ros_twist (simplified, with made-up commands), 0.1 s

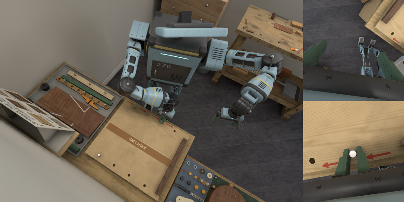R 383 14 66, 40 -15 -91, -34 -94 0, 15. L 415 352 321, 0 0 -100, 0 -100 0, 110. Base. Camera 891 -71 1267, -48 -1 -88, -18 98 9

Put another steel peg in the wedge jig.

right_twist: {linear: {x: 0.000, y: 0.000, z: -0.058}, angular: {x: 0.00, y: 0.00, z: 0.00}}
right_gripper: {position: 0.000}
left_twist: {linear: {x: 0.000, y: 0.000, z: 0.000}, angular: {x: 0.00, y: 0.00, z: 0.00}}
left_gripper: {position: 0.110}
cmd_vel: {linear: {x: 0.000, y: 0.000}, angular: {z: 0.00}}
